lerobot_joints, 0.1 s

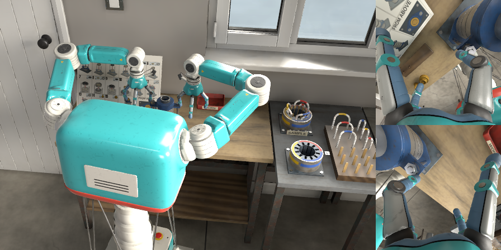R joints 96 54 -72 109 -79 90 -23, 430 -149 179, 1 1 -100, 15 -99 -1, 96, tips 0 -52 123, 95 0 109, 0 57 123, -95 0 109. L joints 99 45 -72 108 -77 91 2, 407 95 181, -1 0 -100, 15 -99 0, 94, tips 0 51 124, 96 0 109, 0 -56 123, -97 0 108. Torso joints 325. Camera -933 -469 1247, 74 18 -65, 25 -97 2
{"right_j1.pos": 95.6, "right_j2.pos": 54.2, "right_j3.pos": -71.7, "right_j4.pos": 109.2, "right_j5.pos": -78.5, "right_j6.pos": 90.1, "right_j7.pos": -23.3, "right_grip.pos": 76, "right_thumb_x.pos": 0.0, "right_thumb_y.pos": -52.3, "right_thumb_z.pos": 123.1, "right_index_x.pos": 95.4, "right_index_y.pos": 0.0, "right_index_z.pos": 109.3, "right_middle_x.pos": 0.0, "right_middle_y.pos": 56.9, "right_middle_z.pos": 122.9, "right_ring_x.pos": -95.4, "right_ring_y.pos": 0.0, "right_ring_z.pos": 109.4, "left_j1.pos": 98.7, "left_j2.pos": 45.3, "left_j3.pos": -72.0, "left_j4.pos": 107.8, "left_j5.pos": -77.3, "left_j6.pos": 91.0, "left_j7.pos": 2.1, "left_grip.pos": 74, "left_thumb_x.pos": 0.0, "left_thumb_y.pos": 50.6, "left_thumb_z.pos": 123.6, "left_index_x.pos": 96.0, "left_index_y.pos": 0.0, "left_index_z.pos": 108.7, "left_middle_x.pos": 0.0, "left_middle_y.pos": -56.5, "left_middle_z.pos": 123.4, "left_ring_x.pos": -96.9, "left_ring_y.pos": 0.0, "left_ring_z.pos": 108.0, "t1.pos": 324.6}

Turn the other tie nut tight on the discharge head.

{"right_j1.pos": 95.4, "right_j2.pos": 56.7, "right_j3.pos": -72.1, "right_j4.pos": 108.0, "right_j5.pos": -78.2, "right_j6.pos": 90.0, "right_j7.pos": -27.2, "right_grip.pos": 80, "right_thumb_x.pos": 0.0, "right_thumb_y.pos": -58.3, "right_thumb_z.pos": 123.1, "right_index_x.pos": 97.0, "right_index_y.pos": 0.0, "right_index_z.pos": 107.7, "right_middle_x.pos": 0.0, "right_middle_y.pos": 57.2, "right_middle_z.pos": 122.9, "right_ring_x.pos": -96.6, "right_ring_y.pos": 0.0, "right_ring_z.pos": 108.1, "left_j1.pos": 99.1, "left_j2.pos": 49.5, "left_j3.pos": -72.8, "left_j4.pos": 112.1, "left_j5.pos": -76.1, "left_j6.pos": 89.7, "left_j7.pos": 2.7, "left_grip.pos": 80, "left_thumb_x.pos": 0.0, "left_thumb_y.pos": 58.6, "left_thumb_z.pos": 123.6, "left_index_x.pos": 95.7, "left_index_y.pos": 0.0, "left_index_z.pos": 109.1, "left_middle_x.pos": 0.0, "left_middle_y.pos": -56.4, "left_middle_z.pos": 123.3, "left_ring_x.pos": -96.5, "left_ring_y.pos": 0.0, "left_ring_z.pos": 107.9, "t1.pos": 323.2}
